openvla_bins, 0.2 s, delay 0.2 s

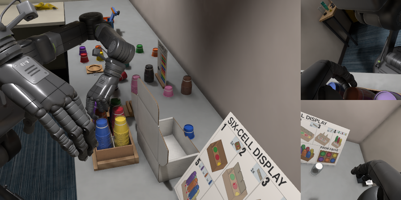R -147 57 481, 0 85 53, 94 18 -29, 96, tips 15 -12 123, 21 106 124, 4 106 125, -13 107 122, -28 104 102. L -172 43 1020, -1 84 55, 61 -43 67, 33, tips 15 -20 124, 24 -68 125, 7 -68 125, -10 -43 56, -22 -42 51. Base. Camera 745, 0 -84 -54

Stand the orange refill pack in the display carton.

128 128 128 128 128 128 255 128 128 128 128 128 128 128 128 128 128 128 128 128 128 128 129 122 125 128 128 128 96 128 131 128 128 125 128 128 126 128 128 128 128 128 128 128 128 128 128
